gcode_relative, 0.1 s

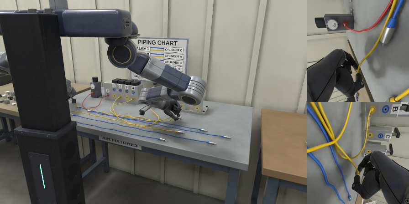R 409 -390 885, -6 -76 -64, 100 -8 0, 2, tips 18 34 106, 19 57 108, 7 44 65, -10 41 58, -21 40 52. L 546 401 886, 22 74 -64, -96 29 0, 2, tips 17 -34 106, 18 -57 108, 6 -44 64, -10 -41 57, -22 -41 52. Base. Camera -701 -522 1366, 92 23 -33, 24 -97 0

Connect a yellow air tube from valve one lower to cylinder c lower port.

T1 G91 G1 X-0.1 Y0.3 Z0.7 A0.0 B0.0 C0.0 S0.0
T2 G91 G1 X0.0 Y0.0 Z0.0 A0.0 B0.0 C0.0 S0.0
